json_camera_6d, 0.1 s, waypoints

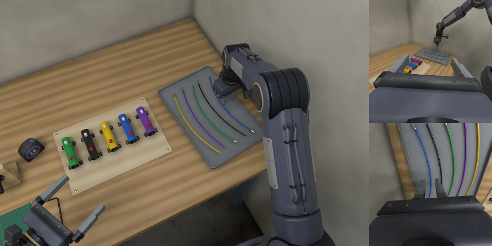R 150 -83 1097, 0 49 87, -85 46 -26, 24. L -244 169 746, 59 -67 46, 81 50 -30, 110. Camera 989, 0 -49 -87
{"right": {"position": [0.150, -0.083, 1.097], "rotation": [0.528, 0.742, -0.413, -0.849, 0.461, -0.258], "gripper": 0.024}, "left": {"position": [-0.244, 0.169, 0.746], "rotation": [0.026, -0.547, -0.837, 0.809, 0.504, -0.304], "gripper": 0.110}}

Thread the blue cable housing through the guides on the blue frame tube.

{"right": {"position": [0.150, -0.078, 1.106], "rotation": [0.528, 0.742, -0.413, -0.849, 0.461, -0.258], "gripper": 0.024}, "left": {"position": [-0.244, 0.169, 0.746], "rotation": [0.026, -0.546, -0.837, 0.809, 0.504, -0.303], "gripper": 0.110}}
